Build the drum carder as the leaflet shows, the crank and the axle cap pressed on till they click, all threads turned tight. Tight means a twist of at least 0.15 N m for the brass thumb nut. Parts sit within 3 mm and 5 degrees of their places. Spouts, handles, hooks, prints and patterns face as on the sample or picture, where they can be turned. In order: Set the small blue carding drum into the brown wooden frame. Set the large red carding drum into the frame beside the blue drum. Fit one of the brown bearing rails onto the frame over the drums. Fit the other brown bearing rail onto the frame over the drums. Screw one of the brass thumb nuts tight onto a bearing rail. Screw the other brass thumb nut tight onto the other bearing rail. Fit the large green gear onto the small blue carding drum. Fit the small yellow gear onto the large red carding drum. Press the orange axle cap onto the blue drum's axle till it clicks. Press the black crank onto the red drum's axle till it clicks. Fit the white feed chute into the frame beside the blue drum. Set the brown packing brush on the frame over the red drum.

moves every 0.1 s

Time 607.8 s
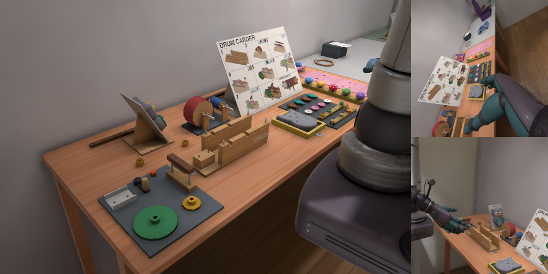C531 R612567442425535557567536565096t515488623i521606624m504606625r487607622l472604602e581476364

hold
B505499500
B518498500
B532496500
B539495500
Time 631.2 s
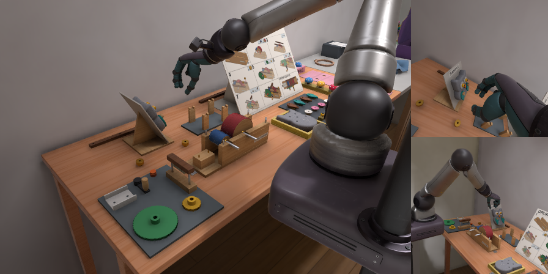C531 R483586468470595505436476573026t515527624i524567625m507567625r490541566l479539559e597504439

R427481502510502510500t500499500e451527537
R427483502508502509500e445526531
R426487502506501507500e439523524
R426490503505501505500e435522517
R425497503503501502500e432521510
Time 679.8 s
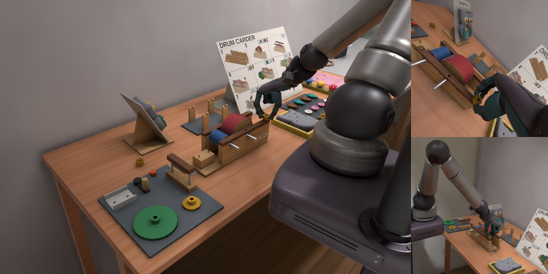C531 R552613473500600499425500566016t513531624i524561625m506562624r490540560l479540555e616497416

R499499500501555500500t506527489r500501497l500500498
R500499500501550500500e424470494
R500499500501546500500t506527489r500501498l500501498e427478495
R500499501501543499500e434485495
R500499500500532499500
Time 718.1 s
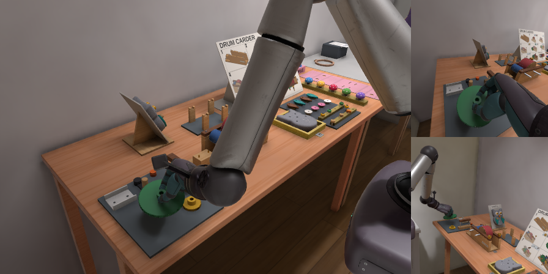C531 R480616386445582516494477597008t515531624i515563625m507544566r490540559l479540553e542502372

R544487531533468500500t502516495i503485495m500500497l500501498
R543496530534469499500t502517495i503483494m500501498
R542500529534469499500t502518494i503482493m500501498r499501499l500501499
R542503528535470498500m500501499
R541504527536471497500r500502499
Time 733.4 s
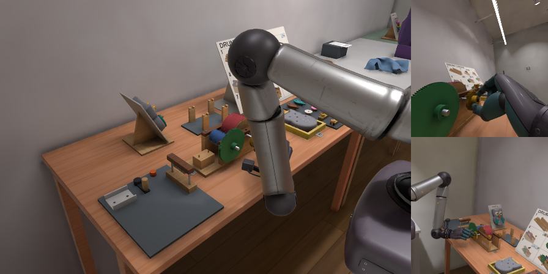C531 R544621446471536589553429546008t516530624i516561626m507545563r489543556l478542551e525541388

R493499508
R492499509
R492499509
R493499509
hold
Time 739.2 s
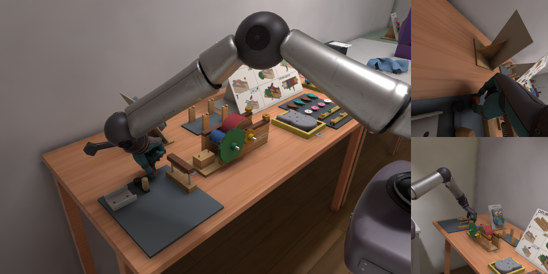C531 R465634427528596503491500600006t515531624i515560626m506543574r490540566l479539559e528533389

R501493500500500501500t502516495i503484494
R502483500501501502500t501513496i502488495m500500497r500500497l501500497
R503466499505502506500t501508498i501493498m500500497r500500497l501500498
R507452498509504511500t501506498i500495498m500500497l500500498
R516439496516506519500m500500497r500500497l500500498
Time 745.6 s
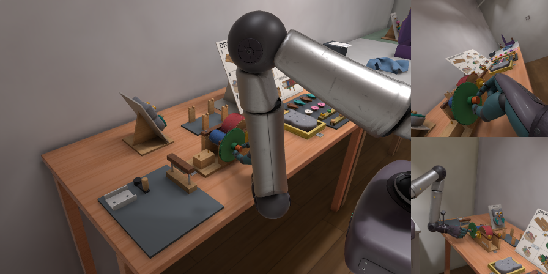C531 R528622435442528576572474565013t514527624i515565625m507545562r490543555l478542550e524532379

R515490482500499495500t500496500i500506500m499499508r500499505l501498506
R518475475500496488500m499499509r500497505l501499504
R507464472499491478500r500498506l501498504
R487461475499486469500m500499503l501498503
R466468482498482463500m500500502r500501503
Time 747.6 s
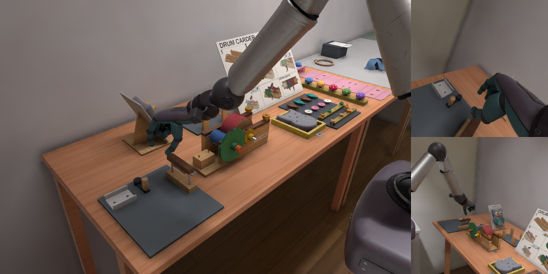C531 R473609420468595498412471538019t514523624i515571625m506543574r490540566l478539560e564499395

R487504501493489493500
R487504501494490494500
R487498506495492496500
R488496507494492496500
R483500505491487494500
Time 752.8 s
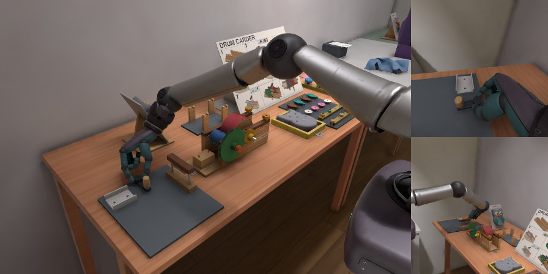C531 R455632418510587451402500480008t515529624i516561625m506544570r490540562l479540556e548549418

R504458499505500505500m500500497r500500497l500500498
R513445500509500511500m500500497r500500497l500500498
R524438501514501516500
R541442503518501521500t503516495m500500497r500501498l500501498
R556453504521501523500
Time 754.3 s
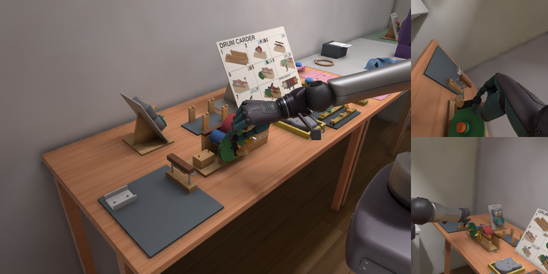C531 R522606428441577523422453458008t516530624i516561625m507545563r490543556l478541551e655548416

R567515513521501517500
R555516514517501514500
R544518514513500511500e529547451
R535520518511500509500e515527469
R523526526511500509500e503530485
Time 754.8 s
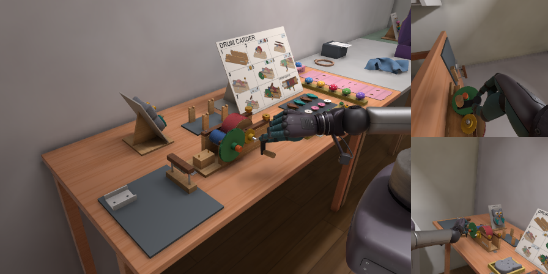C531 R546613435426553542433449446008t516530624i516561625m507545563r490543556l478541551e677575391

R509529531511501508500
R497526528508501506500
R492519520505500503500
R493510510
hold
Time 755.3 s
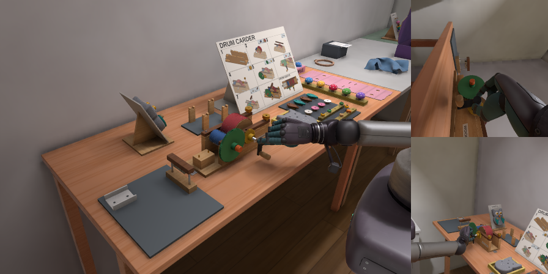C531 R546621445423543546437450441008t516530624i516561625m507545563r490543556l478541551e673588392

hold
R500499499500501500500t501515495i503484494
hold
hold
hold
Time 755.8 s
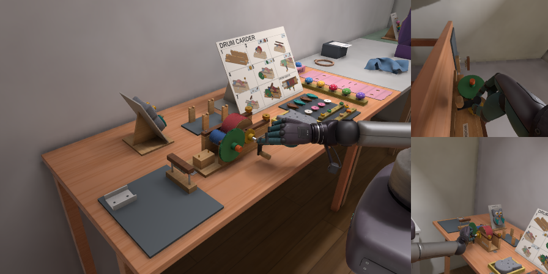C531 R546621445423543547436450442008t515529623i517561625m507545563r490543556l478541551e673588392

hold
hold
R498500499
hold
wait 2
R499499500499500501500
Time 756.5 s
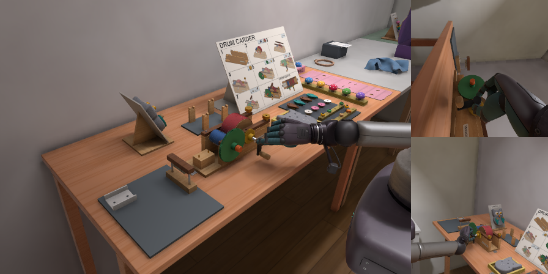C531 R545621445423543547436450442008t515529623i517561625m507545563r490543556l478541551e673588392

R498499500497500502500
R497499500496500503500
R497500500496500502500
R496500501
R496500502499500501500t503516496
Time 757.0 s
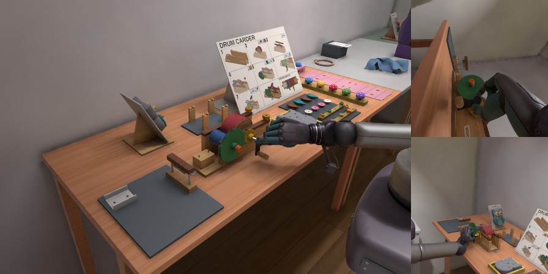C531 R544621446422543545438446444008t515529623i517561625m507545563r490543556l478541551e672590392

R494499504
R494499506
R495499505
hold
hold
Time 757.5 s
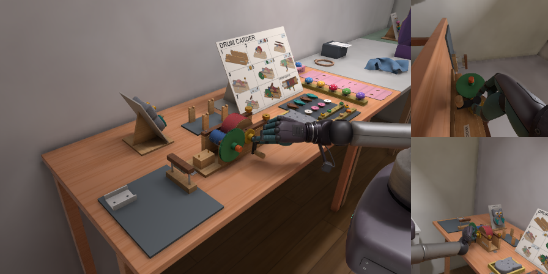C531 R542621448422543545438445444009t516529624i517561625m507545563r490543556l478541551e670591395

hold
R499500499
Rt502521493i502481493
R498500501t504533486i505469485m500500501r500500501
R496500503t505540480i508463479
R494499506t505540480i508462478
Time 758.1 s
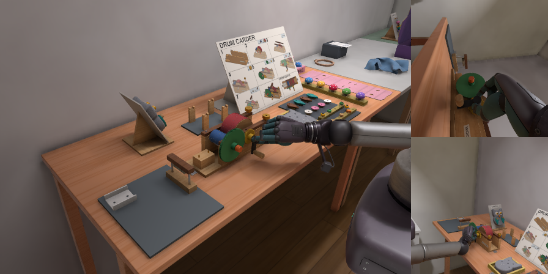C531 R542621448422543545438445444007t516531624i516561625m507545563r490543556l478541551e670591395

R493499506m500501500r500500499
R492499507
R491500508m500500499
hold
hold
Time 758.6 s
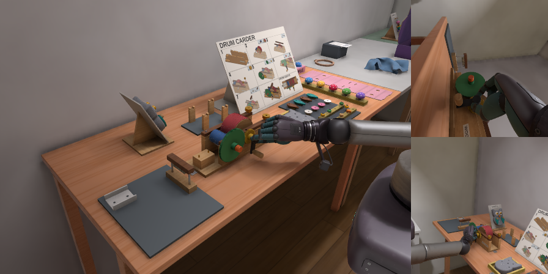C531 R541621449421543545438445444007t519531624i516560625m507545563r490543556l478541551e669591397

hold
R495501503
R498501500
R501501497
R503500495
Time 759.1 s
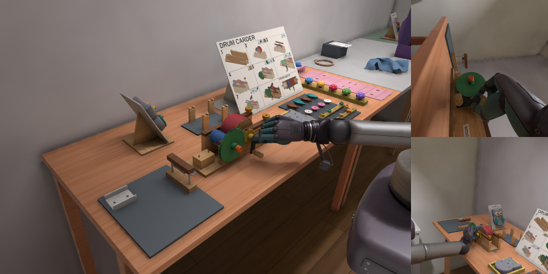C531 R541621449422543545438445444007t518530624i516560625m507545562r490543556l478541551e669591396

R502500495
hold
hold
hold
R500499498501500498500
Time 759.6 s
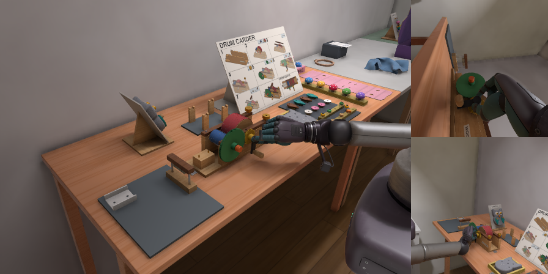C531 R542621448422543545438445444007t516530624i516561625m507545562r490543556l478541551e670591395

R501499498502500497500
R501499497503500496500
R501499497504500496500
hold
hold
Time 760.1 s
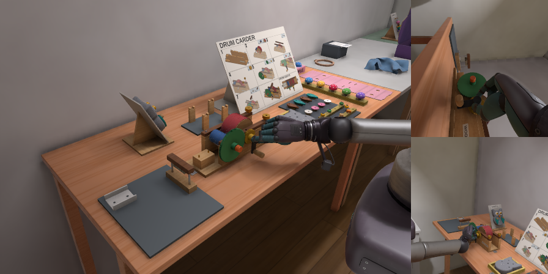C531 R542621448424544547435450442007t516531624i516561625m507545562r490543556l478541551e670588396

hold
R500499498t504531487i506469485
Rt502511497i502489497
Rt500499500i500501500
R501499497t500497500i500503500
R506499493t500496500i500505500
R511497488t500493500i500509500m500499505r500500503l500500503
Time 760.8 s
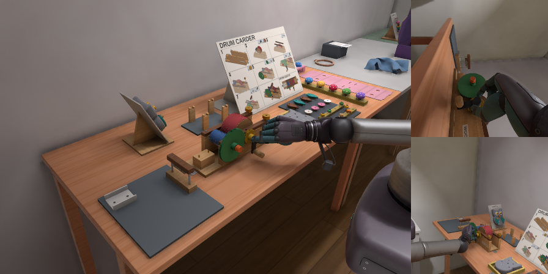C531 R543621447424544547435451442014t516526624i516565625m507545563r490543556l478541551e671588396

R513491486t499495500i499506500m500499506r500499504l500499503
R511487487t499498500m500500506r500498507l501498506
R506489492m500500506r500499504
Rm500500502r499501503l500500503
Rm500500502r500500502l500500502
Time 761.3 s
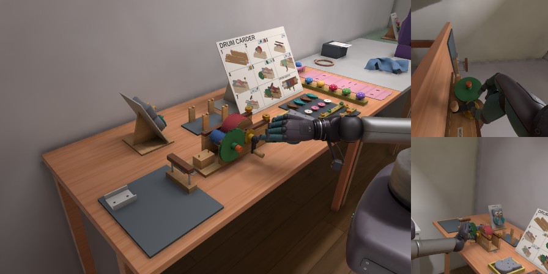C531 R546617443424545547435451442020t515522624i515570625m507544571r490542564l478540558e675585391

R500499499m500500502r500500502
hold
Rm499500502r500499501l500500501
Ri500502500m499500502
Rt500492502i501511502m499501511
Rt500480502i501522502m499514535
Rt500471499i505527499m499537546r500500501
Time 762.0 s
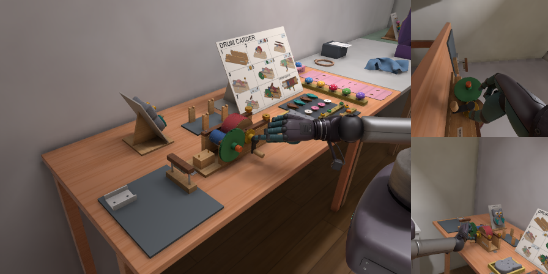C531 R546617443424544547435451442036t515513626i516583627m505545589r490540565l478539559e675585391

Rt500475497i504521498m500557537
Ri503513497m501542516
Ri505506499m501526502
Rm501511499
hold
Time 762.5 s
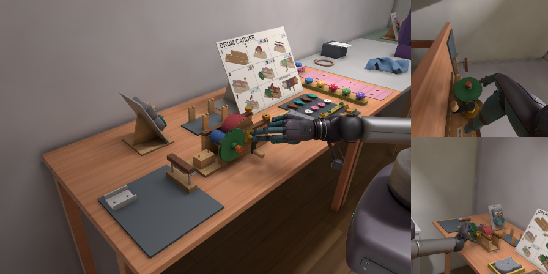C531 R546617443424544547435451442096t515489623i524606624m506605625r490540566l478539560e675585391

Rt500499500
R500497497t500511501i500489501m500488500
R502491492499500499500i500488501
R495484484496502498500t500514501i500488500m500488500
R480479475491505497500i500496500m500495500
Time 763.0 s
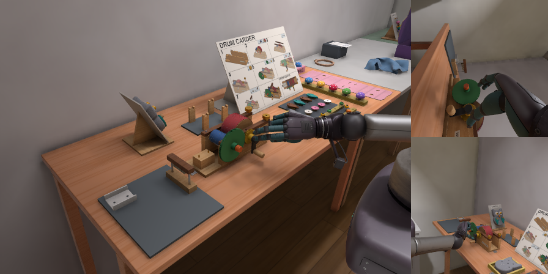C531 R546614440425547547434450444076t515501625i524592625m506592625r490540566l478539560e676582390

R460478468485508495500i500495500m500495500
R442481466481511493500t500496499i500499500m500499500
R432486467478515491500t500501500i499493500m500493499r500500499l501500499
R426490468476518490500t500500499i500498500m500497500r499500500l501500500e441489572
R424492469475520490500t500505499r499500500e421495576
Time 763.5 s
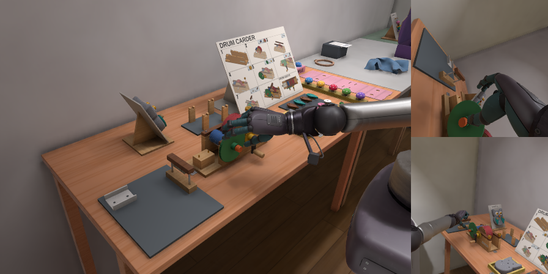C531 R524608428438565544422446470067t515504626i523586626m506586625r490540566l479539559e664573409

R423494469475522488500t501511500i500493500m500493500r500500499l500500499e400501575
R423495469477524489500t500500499i500501500m500501500r501500500l500499500
R423496470480526490500t500499499i500502500
R423498469483527494500r500500501l500500501e365516534
R424499470486527497500t500499500e365520514
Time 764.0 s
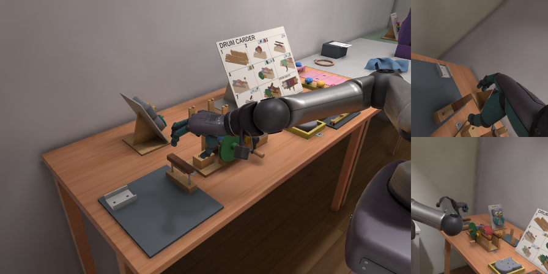C531 R489607415465587535413456521065t515507624i524587626m506587625r490540566l479539560e616575435

R423502470487527498500e369519497
R423504472487527495500e373510482
R423508473486527489500e378500469
R425514474486526483500e383494455
R433523477486525479500e396493446
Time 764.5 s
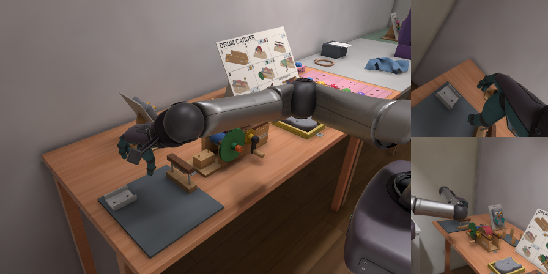C531 R458611404490596526424476560066t515507624i524587626m506587625r490540566l478539560e564578428

R447536482488522477500e415498444
R465541489491518480500e439504451
R482538495495511486500
R493527499498506493500
R499515501
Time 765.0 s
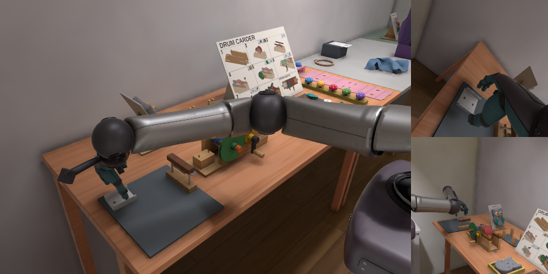C531 R447626399517597515435500576066t515507624i524587626m506587625r490540566l478539560e539579410

R501506501
R501501500500500500500
hold
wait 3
R502498501
R503498501
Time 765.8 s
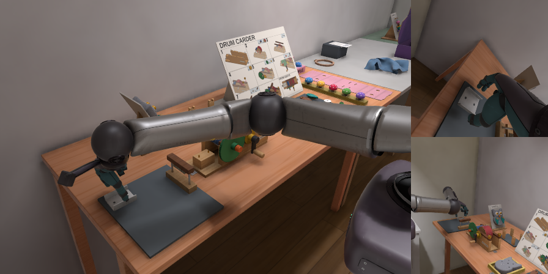C531 R447627399517597515435500576066t515507624i524587626m506587625r490540566l478539560e538580409

hold
hold
hold
R502506502
R502512503
R503518503
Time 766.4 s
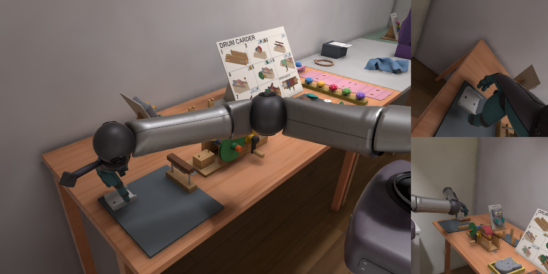C531 R447628400517597515435500576066t515507624i524587626m506587625r490540566l478539560e539580410

R502517502
R502512501
hold
hold
hold
R501500500t500505500i500496500m500495500
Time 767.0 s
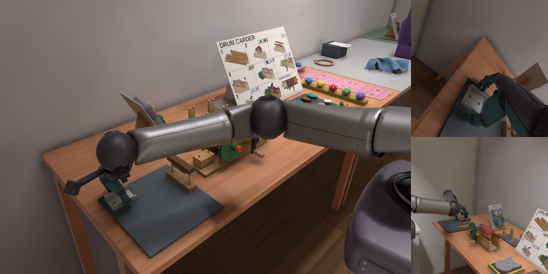C531 R447633400517597515435500576066t515507624i524587626m506587625r490540566l478539560e540582410

hold
Rt500505500i500496500m500495500
Rt500504500i500496500m500495500
Rt500504500i500495500m500495500
Rt500504500i500495500m500495500
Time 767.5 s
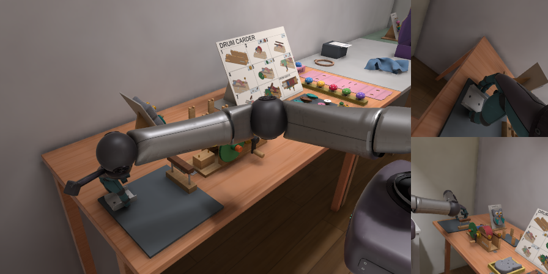C531 R447633400517597515435500576053t515513624i524581626m506580625r490540566l478539560e540583410

Rt500499500i500495500m501500500
Rt500501500i500499500m500499500
Rt500508499i500498499m500497499r500500499l501500499
R502498500t501515498i499495499m500494498r500500497l501500497
R502492500t501517498i499493499m500493498
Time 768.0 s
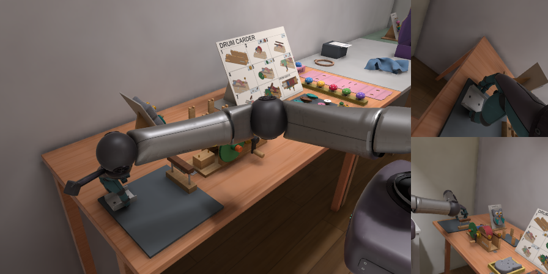C531 R447633400517597515435500576049t515514624i524578625m506578625r490540565l479539559e540583410

R502482500r500500497l501500497e500496501
R502467501501500502500t501516498i500491499m500491499r500500497l501500497e499488503
R503453501501500503500r500500497e501481506
R505439502502499505500r500500497l500500498e505476510
R509430504502499507500e508471513
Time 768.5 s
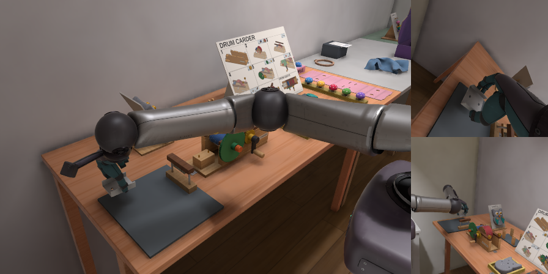C531 R448622401515598515435498576048t515515624i524578625m507577625r490540561l479539555e540577412

R517430510503498507500i499492499r500501497l500501498e517472519
R527436518503498507500e525475524
R541456528503498505500e539487531
R552477537503499503500r499501498l500501499e551498535
R558499542e559507535
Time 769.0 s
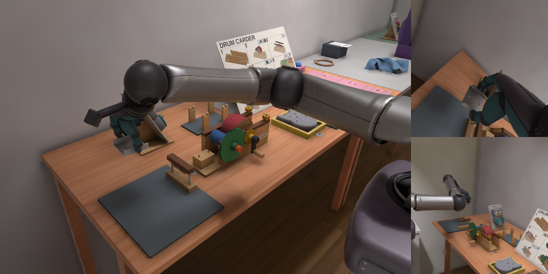C531 R460596409505598520434488574048t515515624i524577625m507577626r490541557l479540552e553569423

R559513543501499499500e563515531
R558523541499499496500r500502499l500501499e562518525
R557528541498499494500e562519520
R555532540497500493500e560518515
R553534539497500493500e557519510
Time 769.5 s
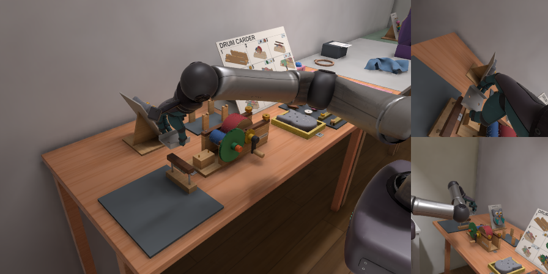C531 R482604426508598520432491573048t515515624i524577625m507577626r490543556l478542551e579576434

R549534535497500494500e553518506
R542534530497500495500e545518502
R530529522497500497500
R519523513498500498500
R509514506
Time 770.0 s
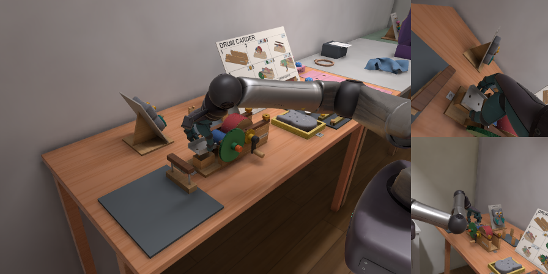C531 R500619439516598516432499573048t515515624i524577625m507577626r490543556l478542551e598582435

hold
hold
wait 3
R500499498
hold
hold
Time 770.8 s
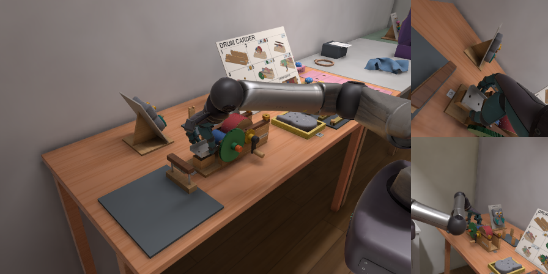C531 R501621440516597515432500573048t515515624i524577625m507577626r490543556l478542551e599583435

hold
R500501499501500499500
R499504498502499498500
R499508498502499498500
R500510499
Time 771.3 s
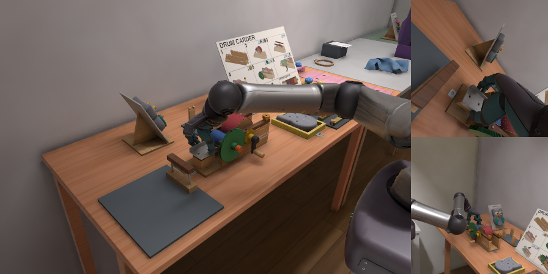C531 R501622439518597517432500573048t515515624i524577625m507577626r490543556l478542551e597583435

R501508500
hold
hold
R501500500
R501496499e500501500
Re500500500
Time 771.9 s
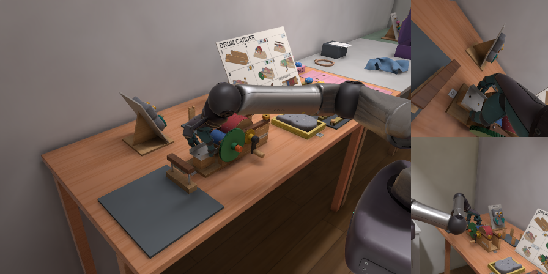C531 R501623439518597517431500573048t515515624i524577625m507577625r490543556l478542551e597583435

R501496499
hold
hold
Rt502517497m499491497
hold
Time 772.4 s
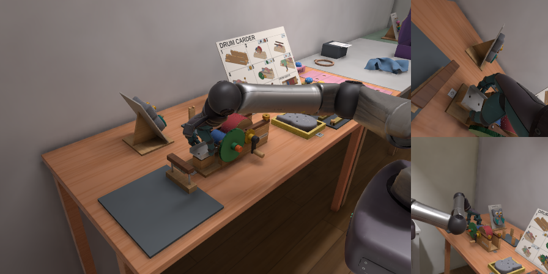C531 R501622439518597517432500573048t515515624i524577625m507577625r490543556l478542551e597583435

R501500500
R501502500
R501504500500501499500
R501506500
R500506500
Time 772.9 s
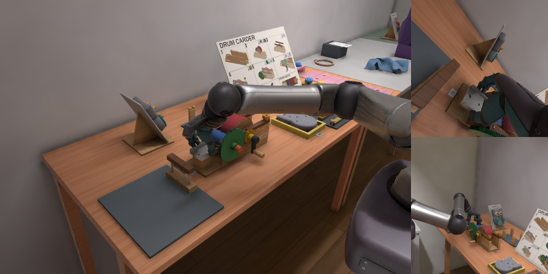C531 R501623440519597517432500573048t516515624i524577625m506577625r490543556l478542551e597583435

hold
hold
hold
hold
R501500499t500508499i500496499m500496499
Rt501500500i500499500m500499500
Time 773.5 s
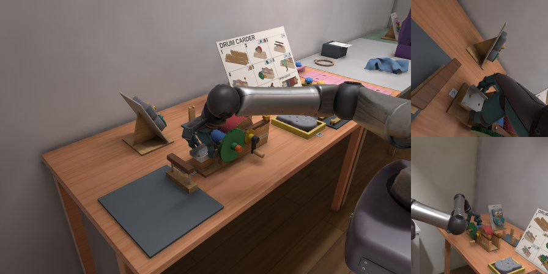C531 R501624440519597517432500573048t516514624i524578625m506577625r490543556l478542551e597583435

Rt500498500i500502500m500502500
R501498499t500496500i500504500m500504500
R501491499t500494500i500507500m500507500r500499502l500499501e499500500
R500483499501501501500t500495500i500506500m500506500r500497503l501497503
R498474495502504504500t499498500r500498506l500499504
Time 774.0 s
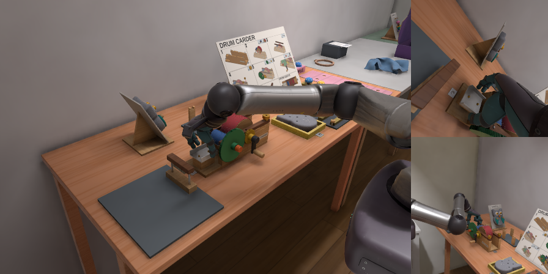C531 R501622440519597517432500574061t516508624i524585625m506584625r490541558l478540552e597583435

R496469490505510507500r500499504l500499503
R494473484507519514500l500501504e482499499
R492481481510528520500r500500502l501499504e474509496
R492489479510533524500r500500502l501499504e468518492
R492493479508536525500r500500502e463518490
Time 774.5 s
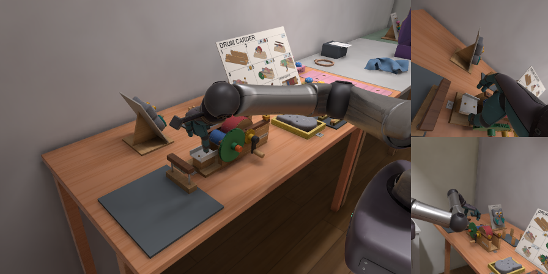C531 R498613435507597523453483587063t515508624i524586625m506585625r490540563l478539558e589583434

R492494480505536525500r500500502e463505492
R492495481502536524500r500500502e460469497
R492495482500536523500r500500502e459431500
R492495482497538522500
R492494482494540522500
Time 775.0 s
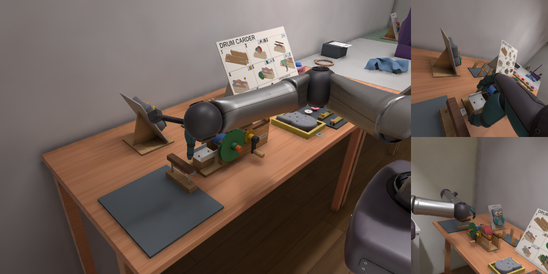C531 R493611426485594530517472595063t515508624i524586625m506585625r490540566l479539560e572569432

R491495480492540522500e461442483
R490496480492538521500e466456482
R489499480492534519500e471472483
R491504484493526515500e479487487
R493509488495517510500e485495491
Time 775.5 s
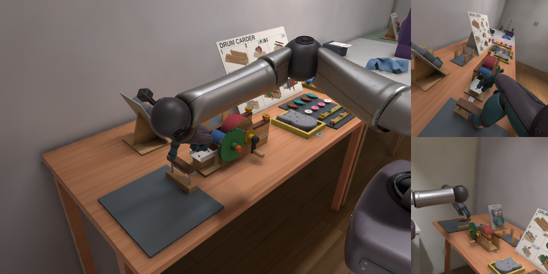C531 R488610418473591531568495573063t515508624i524586625m506585625r490540566l479539560e558552425

R497509494497509505500e492498495
hold
hold
R501499500
hold
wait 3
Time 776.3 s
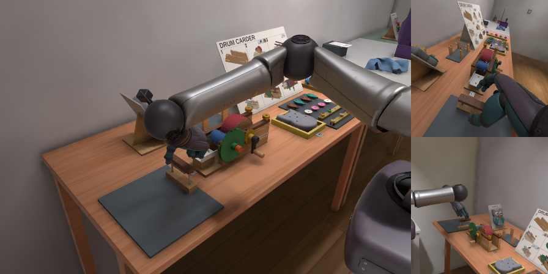C531 R487613417472591531573500568063t515508624i524586625m506585625r490540566l479539560e556552424

hold
R501500501
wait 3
R501506500501500501500t500504500i500496500m500497500e498495498
R500512501t500513500i500487500m500488500e496491496
R500517502e495489495
